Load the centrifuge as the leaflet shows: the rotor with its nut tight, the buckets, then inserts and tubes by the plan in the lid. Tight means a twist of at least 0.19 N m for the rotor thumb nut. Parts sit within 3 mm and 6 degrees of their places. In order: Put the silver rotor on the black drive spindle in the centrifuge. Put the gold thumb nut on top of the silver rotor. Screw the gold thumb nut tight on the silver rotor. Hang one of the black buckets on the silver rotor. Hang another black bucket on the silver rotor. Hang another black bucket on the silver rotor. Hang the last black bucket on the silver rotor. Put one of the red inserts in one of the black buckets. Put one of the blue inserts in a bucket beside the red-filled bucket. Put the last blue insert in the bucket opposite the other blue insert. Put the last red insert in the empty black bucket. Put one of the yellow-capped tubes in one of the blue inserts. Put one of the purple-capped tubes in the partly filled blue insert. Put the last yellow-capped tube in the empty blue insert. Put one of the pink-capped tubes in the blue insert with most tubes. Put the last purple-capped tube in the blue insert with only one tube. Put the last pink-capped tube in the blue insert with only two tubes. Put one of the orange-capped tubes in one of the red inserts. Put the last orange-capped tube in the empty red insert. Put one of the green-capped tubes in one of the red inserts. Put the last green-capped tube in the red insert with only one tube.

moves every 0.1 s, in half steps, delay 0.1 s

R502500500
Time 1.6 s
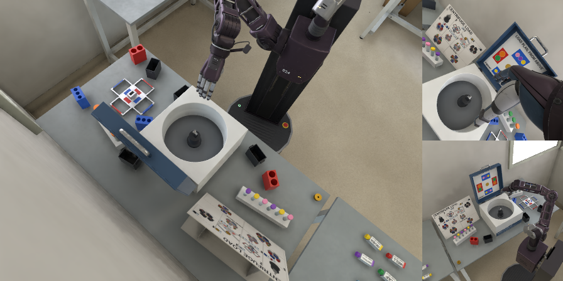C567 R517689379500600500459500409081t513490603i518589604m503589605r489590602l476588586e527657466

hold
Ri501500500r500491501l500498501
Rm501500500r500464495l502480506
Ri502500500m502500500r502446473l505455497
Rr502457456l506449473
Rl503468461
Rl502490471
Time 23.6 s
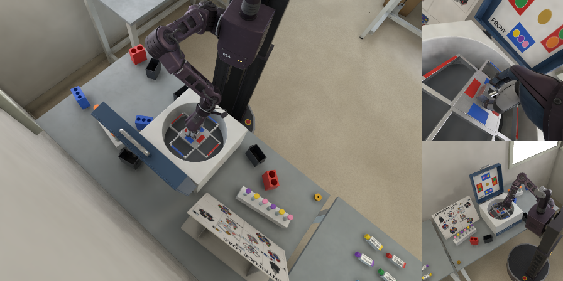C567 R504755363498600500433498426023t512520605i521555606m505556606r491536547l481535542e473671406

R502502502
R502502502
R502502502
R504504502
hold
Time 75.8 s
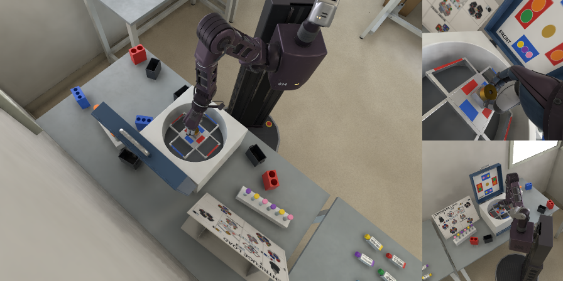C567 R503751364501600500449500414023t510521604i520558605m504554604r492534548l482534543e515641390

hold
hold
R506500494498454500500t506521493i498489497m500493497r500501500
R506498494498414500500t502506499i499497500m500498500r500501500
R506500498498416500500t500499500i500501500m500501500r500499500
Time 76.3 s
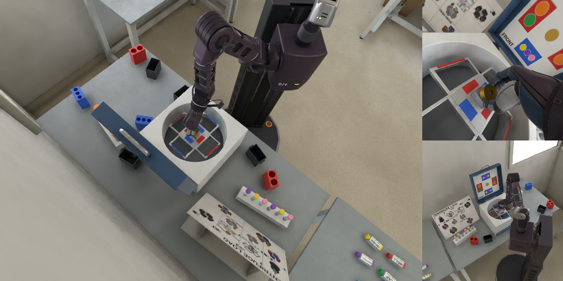C567 R503751364501600500473500404024t510520604i520558605m504554604r492535547l482535543e510642398

R506500500500446500500t500497500i500504500m500504500r500499500
R508500498502466500500t500495500i500505500m500506500l500500501
R506500498500470500500t501495500i500505500m501506500r500500502
R502500500500472500500t502498500i500501500m501506500r500500504l500498504
R500500502500472500500t501500500m501503500r500499504l500499503
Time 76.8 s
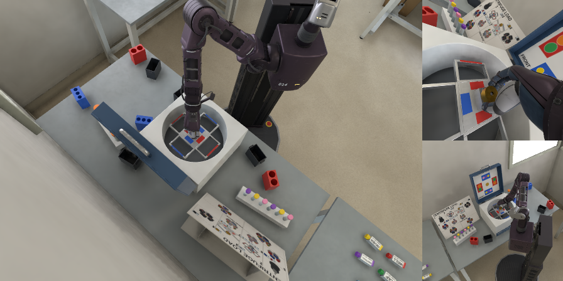C567 R504751364501600500508500400036t512514604i520564605m505562605r492534549l482534544e502646413

R502498500500474500500t501501500l501498503e471532559
R500500498500474502500r500500502l501499503
R500500498500470502500r500500502
R502500496500448502500t500501500e524478417
R506500498500422500500r500500502l500500501
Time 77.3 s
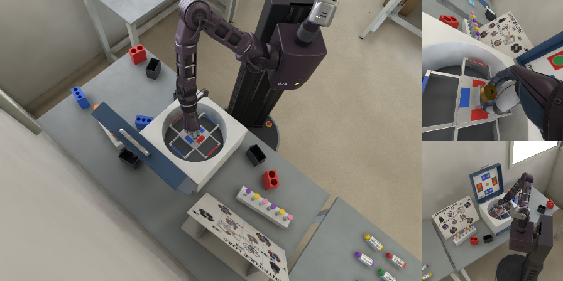C567 R503750363499600499534499406035t512515604i520563605m505563605r492534553l482532549e501647412

R506502502502424498500
R504502504502456498500m500499501l500500501
Rr500500501
hold
hold
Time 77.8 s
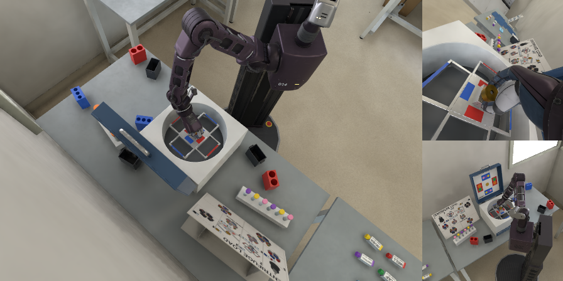C567 R504751364500600500564500423034t512516604i520563605m505563606r492534555l482532550e504647402

R502500498500536502500t500504500i500495500m500494500
R500498496500574502500
R500498500500582500500t500504500i500495500e469520615
R504498506500558498500t501504500i500499500m500498499
R508500508502536498500t503520494i498490497m500492496r500500498l500501499
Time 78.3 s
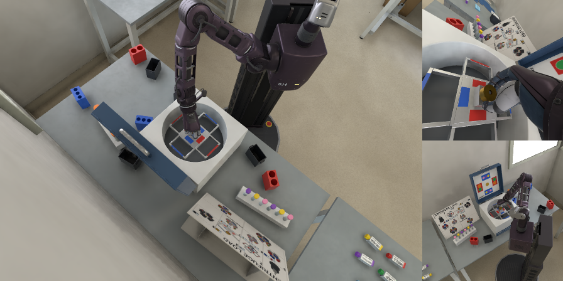C567 R503751364500600499525500403028t511519604i521560606m505558606r492534555l482532550e499650420

R506502502502528500500t504529490i498484495m499486494l501500498e463578610
R506500500500526500500t505528489i498483494m499485493r500500497
R504500500500528502500t507530488i498480494m500482493l501500498
R506500498500528500500t507531487r500500498l500500498
R504500498500526500500t506528489i497482495m500484494r500500498l500500498e491536524
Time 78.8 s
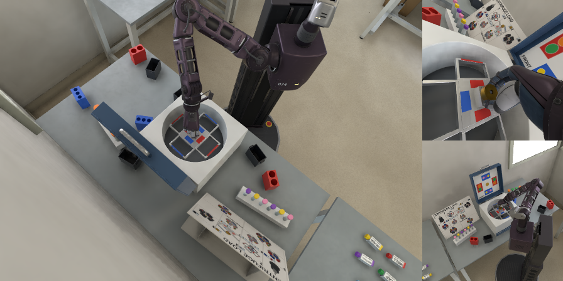C567 R503751364500600500502500400023t510521604i521558605m506557605r492533552l483533547e492667440

R506500500500526500500t507523492i497487496m499488495r500500498l500500498
R506500500502546500500t507517495i497490497m499492497r500500498l500500498
R504502500502580500500t507512497i498493498m499494498r500500498e482558499
R502500498500584500500t507508499i499494499m499495499r500501498l500501498
R500500496498554502500t508506499i499495499m500496499
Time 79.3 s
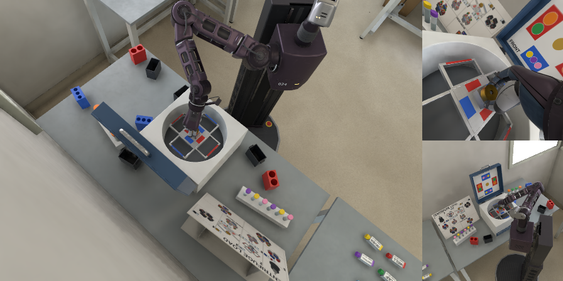C567 R504751364501600501457501410026t508520604i521559605m505558605r492534549l482533544e489678441

Rt509507499i498494499m500494498r499501499
R504500498500504500500t511510498r499501499l500501499
R506500496t510515496i499492498m500495498
Rt510522494i499488497m500493498r500501499
R504500498t510523493i498487496m499491497r500501499l500501500
hold
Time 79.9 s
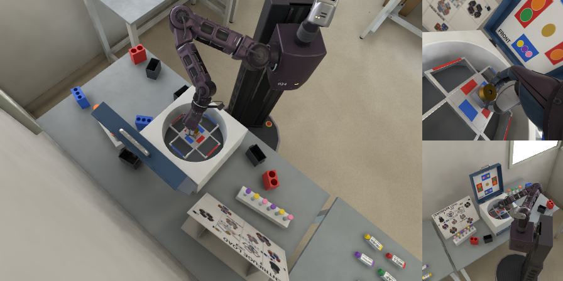C567 R503751364500600500449501414023t510521604i520558605m505554604r492535547l482535543e488679441

Rt510522493i498486496m500493497
Rm500495498
R504500494500498500500t509519494i499488496
R508500494500464500500t504508498i499495499m500498499
R510500494500420500500t500499500i499501500m500501500
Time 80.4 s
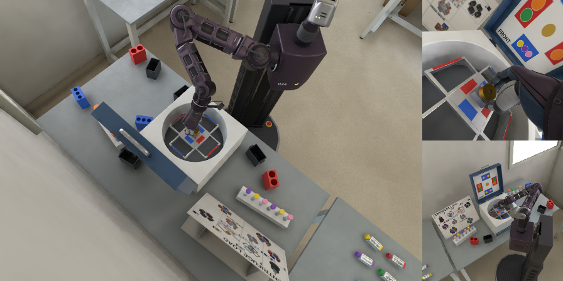C567 R503751364500600501455501411022t510521604i520559605m504553604r492536547l482535543e489678441

R510500496498412500500t500497500i500503500m500503500
R512498495498432500500t498495500i500503500m500505501
R512498497498450498500i500502500m500506501e514442465
R512496495498456498500i500501500
R504498496498460500500i500499500m501502500
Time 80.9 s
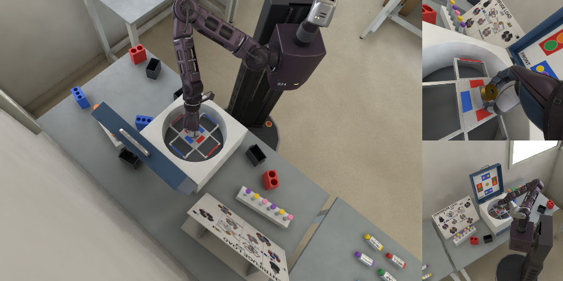C567 R504751364501600501508501400033t510516604i519564605m503559605r492536547l482535543e493663436

R498500498498462502500e533410387
R498500496498448502500m501500499e538428370
R502500496498424500500i500499500e532458377
R506502500502402498500t501500500m500502500r500500501l500499502
R506502504504390498500t502500500m500503501r500499503
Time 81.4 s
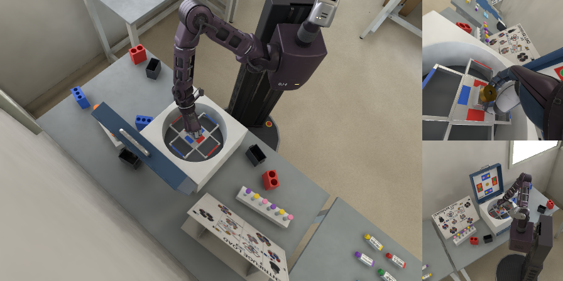C567 R504751363499600499558499418033t510516604i519563605m504560604r492536547l482535543e501648408

R504500504502382500500i501500500m501503501r500497504l501498505
R502500502500378500500r500499505l500500503
R502500500500378500500t501500501l500500503e507528426
R502500500502378500500r500501503l500500501
R504500500502380500500r500500502l500500501
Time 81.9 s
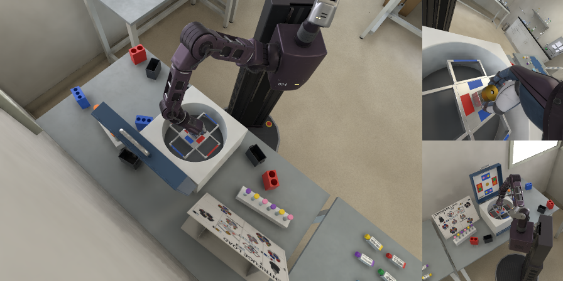C567 R504751364500600500600500506034t512516605i520562606m505562605r492534553l482534548e504653389

R504498500500380500500r500500502l500500501e512520455
R502498502500378500500
R500498502500380500500e515508469
R502500502500380500500l501499501
R502500500500378500500e515496483
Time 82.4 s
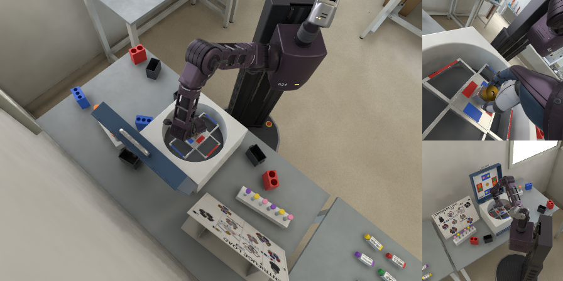C567 R504751364501600500547500588034t512516605i520563606m505563605r492534555l482534549e508655380

R502498500500392502500
R502498498500434502500e508494496
hold
hold
hold
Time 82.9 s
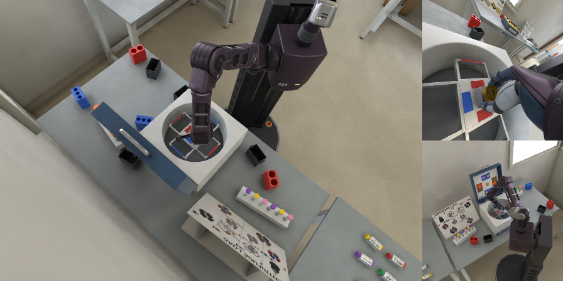C567 R504751364500600500498500600034t512516605i520563606m505563605r492534555l482533550e511654378

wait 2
R502498502
hold
R502498504
hold
R502500502
hold
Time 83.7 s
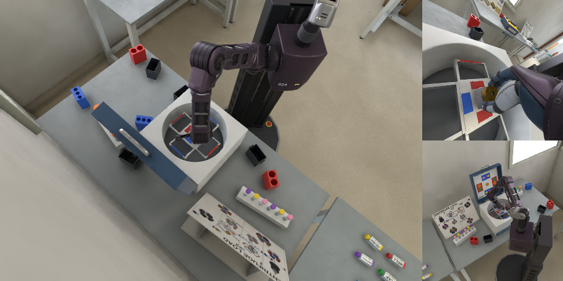C567 R504751364500600500499500600034t512516605i520563606m505563605r492534555l482533550e511654378

Rt500504500i500497500m500498500
R502498500500532500500t500506500i500494500m500495500
R502498502500576500500
R500500502500610500500t501504499i500499500m500499500
R500500502500622500500t504518495i499493498m500495498r500500499l500500499
R502500502498624500500t505530489i498488496m499489495r500500497l500500498e464510550
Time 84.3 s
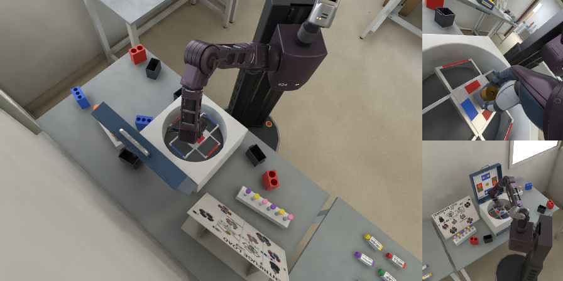C567 R504751364500600500557500582027t512520605i521558605m506560605r492534555l482533550e504657384

R504498500498622500500i498487495m499486494
R506498498500624500500t508525491i497489497l501500498
R504498500500490500500t513526490i497488496m499484494r500500498l501501498e500502496
Rm500487495r500500498
Rt515527490m500488496r500500498l500500498
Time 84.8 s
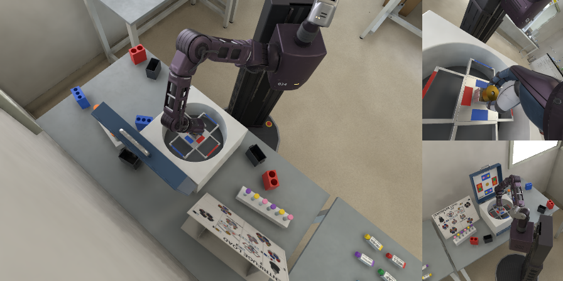C567 R504751363500600500584500555024t510522604i520559605m504558604r492534551l483534546e501657389

Rt509527490i498485496m500490497r500500498l500500498
hold
Rt506523492i497487497m500491497r500500498
R500498506502502500500t503510498i499495499m501496499r500501500
R502498504500506500500t501499500i500501500m501501500r500500501l500500501
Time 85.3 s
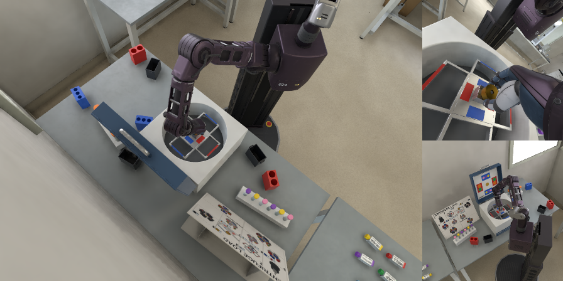C567 R504751363500600500583500556024t511522604i520559605m504558605r492534549l482534544e501657389

R502498504500518500500t501497500i501503500m500503500
R502498504500530500500t501496500i500505500m500504500
R500500504500526500500t502493500i500506500m500506500r500500502l500500501
R502500502500514500500t502494500i499502500l500499503
Rt501497500m501501500l500499503
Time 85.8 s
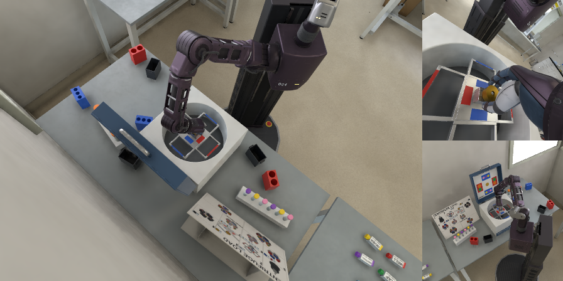C567 R504751364500600500591500541038t512514604i520565605m505565605r492534551l482533546e500657391

Rt501500500r500500502l500499503
hold
Rt500510500i500491500m500492500r500500503
R502498500500504500500t500508499i500496499m500497499
R502498500500510500500t500502500i500498500m500498500l501500501
R502498500500514500500t500506499i500496499m500497499
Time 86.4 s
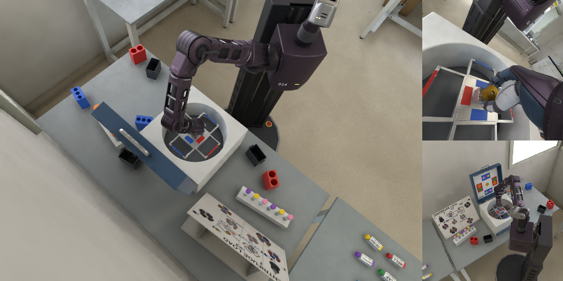C567 R504751364500600500592500539029t513519604i520560605m506561605r492534555l482532549e500657392

R502498502500516502500t502523493i499487497m499488496r500500498l500501499
R502500502500522502500t504537484i498479494m499481493l500500498
R502498500500528500500t506540479i497478492m499479491r500500497l501500498
R502498500500530500500t506540479i496479492m499479491l501500498
R502498498500530500500i496479492m499478490r500500498l501500498
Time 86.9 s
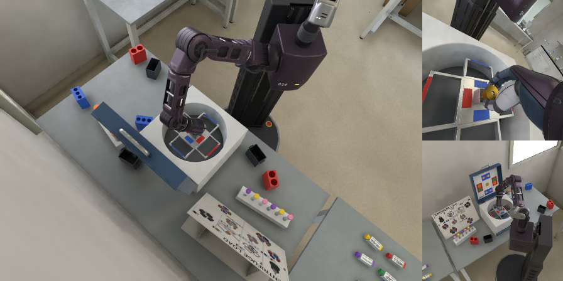C567 R504751364500600500598500522023t511522604i521556605m506559605r492534553l483533548e499656395

R504498498500532500500t509540479r500500498l500500498
R502500496500530500500t511539479r500500498l500500498
R502498498500522500500t511537482i495483494m495480492r499500498l500500498
R502498498500514500500t512533485i494486495m495482493r499500498
R502498496500512500500t513529488i495488496m496484494r500500498l500501498
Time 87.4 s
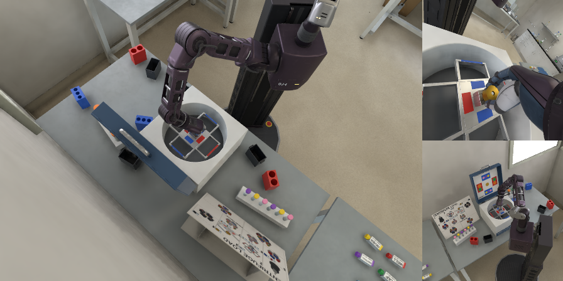C567 R504751365500600500600500501022t506522603i522555605m507560605r492534550l482533545e498655398

R502500494500512502500t515527489i496489496m498484494r500501498
R502500498500498500500t515527490i497488496m497483494
Rt515527490l500501499
hold
hold
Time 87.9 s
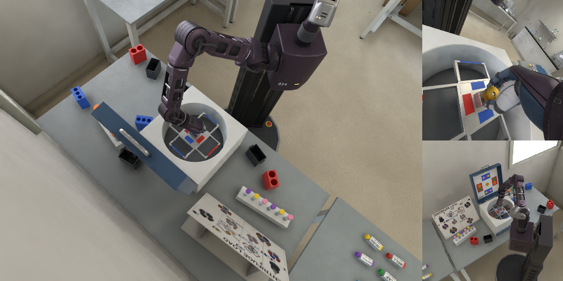C567 R504751365501600501600499500024t509521604i521556605m505560605r492535548l482534543e498656398

Rt514528489m500484494r500501499l500501500
Rt509518495i498492498m500490497r500501500
R502498498t501503500i500499500m500498500r500500501l500499500
Rt499498500i500502500m499502500r500499500l500499500
R502496496t499497500i500504500m499504500
R502494498t500492500i500508500m499507500r500499501l500500501
R502488498t502488500i500512500m500511500r500499503
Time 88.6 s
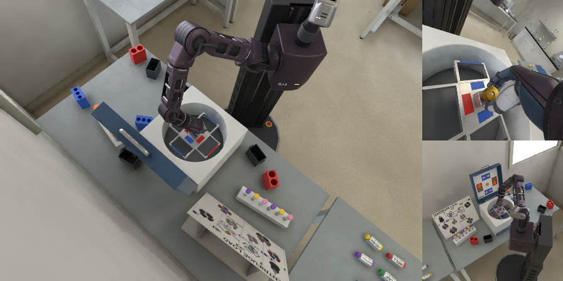C567 R504750364501600500600499499033t510517604i521561605m504564606r492534548l481534543e499655398

R502482502t502492500i499511500m501505500l501499504
R504474502t502497500i499505500r500500505l501499503
R512466507500498500500i499500500l501498503
R527460513500496500500r500500503l501499502
R543452524r500500502l500500501
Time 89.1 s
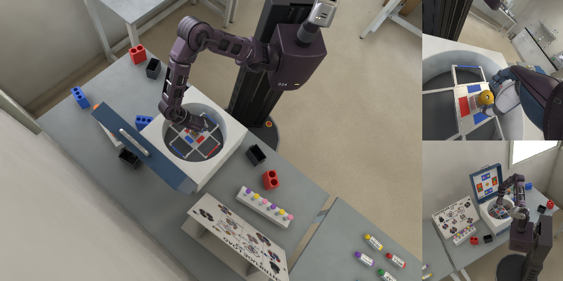C567 R506744365501600500600499500047t512510604i520569605m505569606r492534553l482532547e502650401

R557440533500498502500t501500500l500500501e532448548
R564432537r500500501l500500501e529452571
R564428539r500500501e522462585
R556436537l500500501e518476581
R545448528500502498500e515486569
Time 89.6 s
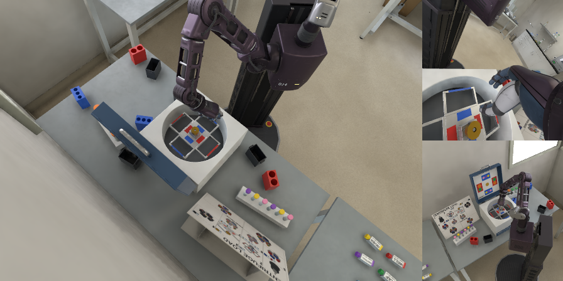C567 R520728374500600500600500501047t513510604i520569605m505569606r492533555l482532549e509639417

R535466520e508496552
R525482513l500501501e500502536
R518496509e495504520
Re494504508
R504500500500502500500
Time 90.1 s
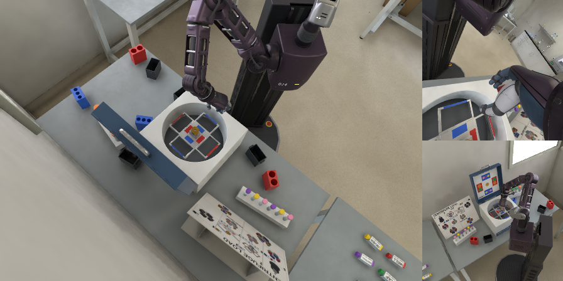C567 R525724378500600500600500500047t513510604i520569605m505569606r492533555l482533550e509639425

hold
hold
hold
R502500498
R502500496
hold
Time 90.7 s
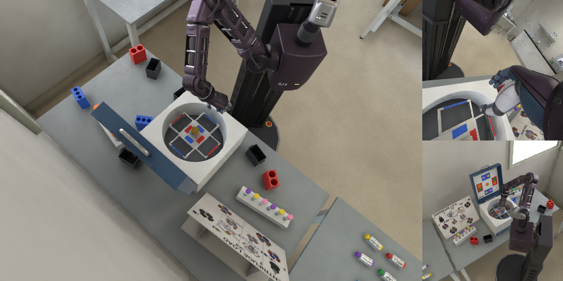C567 R525724377500600500600500499047t513510604i520569605m505569606r492533555l482533550e509639425

hold
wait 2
R504500494498502498500
R509502484490506492500
R515502471481512485500
R520500459473518477500
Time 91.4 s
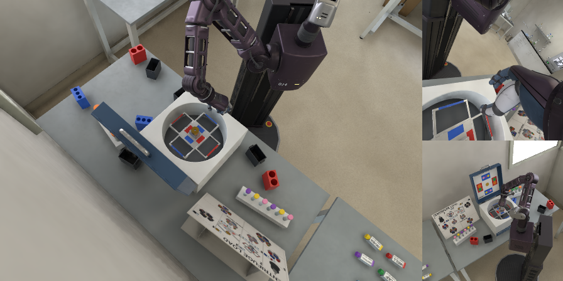C567 R527724374505600494600495496047t513510604i520569605m505569606r492533555l482533550e507641427

R523498443465526470500e459552528
R523494429462532464500
R524488417458536460500
R524482409458540456500
R525480403462544452500
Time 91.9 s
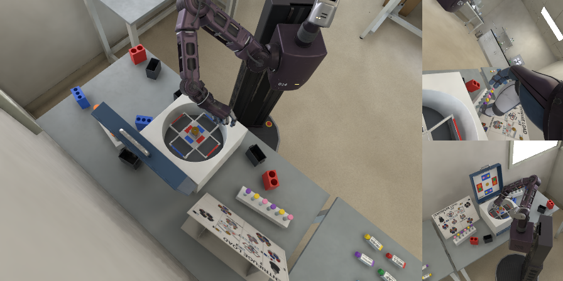C567 R532722356528587459589461477047t513510604i520569605m505569606r492533555l482533550e495658433

R527480399470544451500
R535482398478542451500
R547488400490536455500
R565494405502526460500
R584498414514516467500
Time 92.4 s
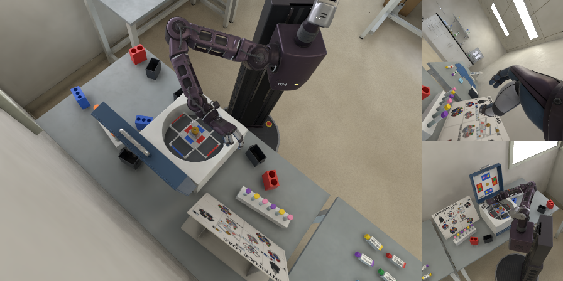C567 R542717331541567438557428460047t513510604i520569605m505569606r492533555l482533550e484686424

R607500429523504475500
R629502450529492489500
R641504475532480502500
R644504501531470513500e532506373
R639506527531460525500
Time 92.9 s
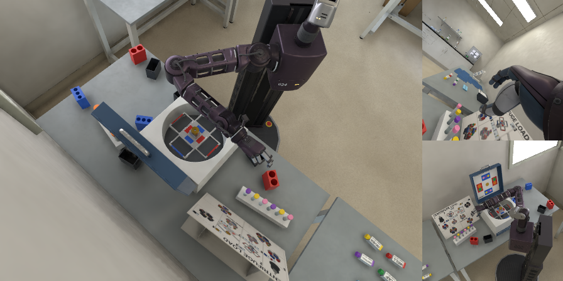C567 R572719322550576459556435448047t513510604i520569605m505569606r492533555l482533550e487699395

R626506548528458535500
R605510563526456543500
R581510570520458547500
R559512571516460549500e553406436
R537510564514466545500e550392456
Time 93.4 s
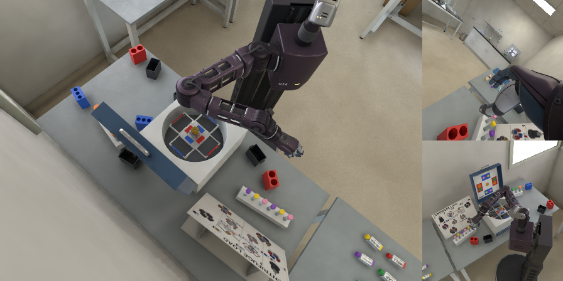C567 R595722337528595490589470465047t513510604i520569605m505569606r492533555l482533550e500690372

R517506557512472543500e545406470
R510504549508476536500e535442478
R502504536505482528500e527460485
R501504524505488518500e520472491
R501500512504494510500
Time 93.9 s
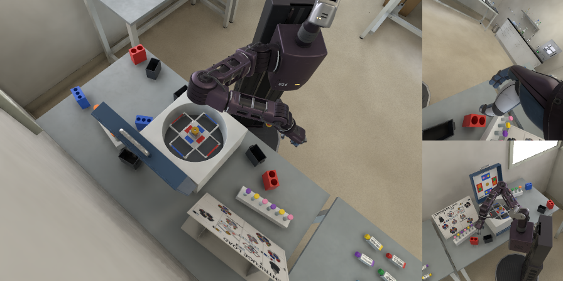C567 R596724347502600500598498481047t513510604i520569605m505569606r492533555l482533550e508674367

hold
hold
R500502502500496500500t500495500i500505500m500504500
R498508502500494500500t500486500i500514500m500513500
R492520504500488500500t500487500
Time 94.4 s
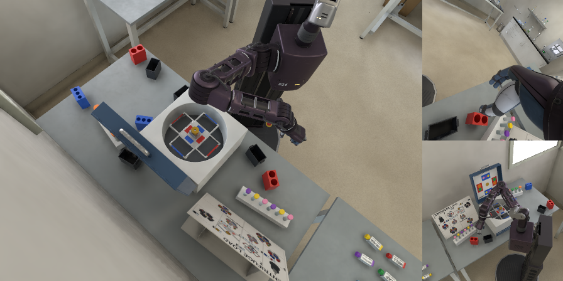C567 R595724348500600500599500484057t513505605i520575606m505574606r492533555l482533550e509674366

R488534503502482500500
R482552505504474500500
R478568505506468500500
R474580507506462500500
R472586507506460500500
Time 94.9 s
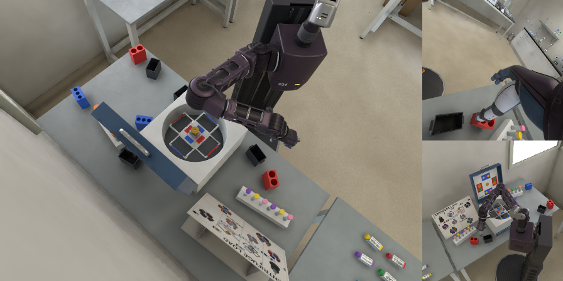C567 R590738349500600504600500506074t513496604i520583605m505582606r492533555l482533550e506685365

R472590507506460500500e500550492
R472590507506460502500
R474586507506460502500
R474582507506462502500
R476576507506466502500
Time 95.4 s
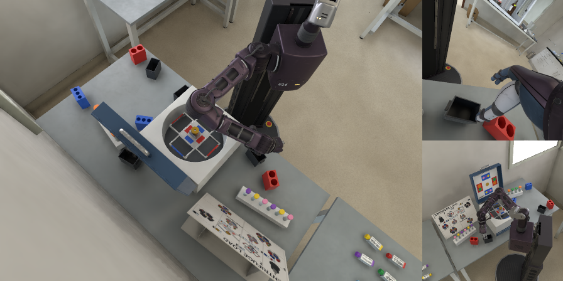C567 R583759350497600509592499539074t513496604i520583605m505582606r492533555l482533550e508697363

R478570507504470504500
R484560505502476504500
R488550503500482502500e510520492
R494536502500490500500
R498524502
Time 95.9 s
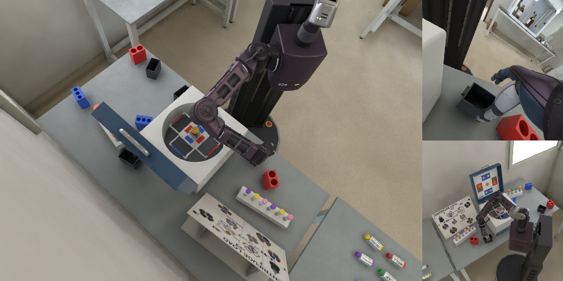C567 R579773351494599510583500555074t513496604i520583605m505582606r492533555l482533550e511704360

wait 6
R502498502
hold
hold
hold
R502518502t500505500i500495500m500496500
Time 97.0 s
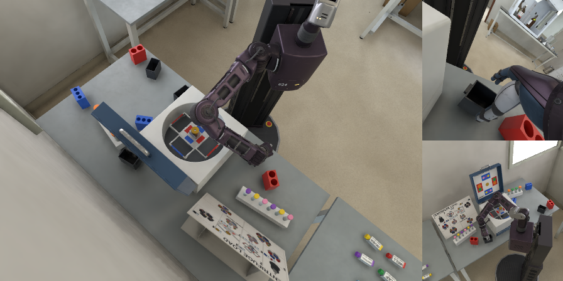C567 R579775352494599510583500555074t513496604i520583605m505582606r492533555l482533550e511705360

R502534500498500502500
R502536500t500505500i500496500m500496500
R502522500t500505500i500496500m500495500
R502510502500500500500t500505500i500496500
Rt500505500i500496500m500495500
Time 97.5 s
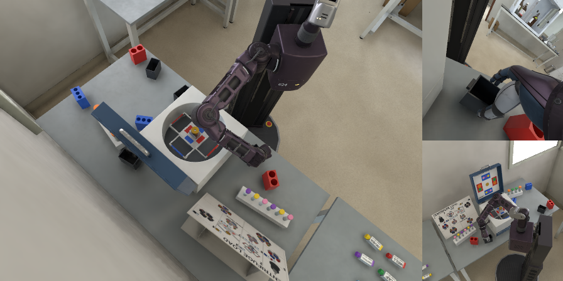C567 R579781351493599510583500555059t513504605i520575605m505575606r492533555l482533550e512708360

Rt500505500i500496500m500495500
Rt500505500i500495500m500495500
Rt500504500i500495500m500495500
Rt500499500i500495500m500495500
Ri500495500m500495500
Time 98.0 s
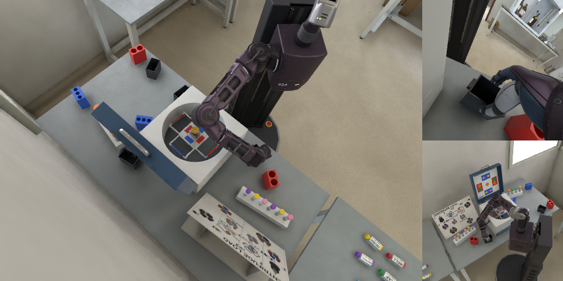C567 R579781351493599510583500555048t513508605i520569605m505569606r492533555l482533550e512708360

Rt500505500i500498500m500498499
R500500500t501518498i499495499m500495498r500501498l500500498
Rt502528495i499491499m500491497r500500497
Rt502529494i499488498m500488497l501500498
Rt502529494i499485498m499485497r500500498l501500498
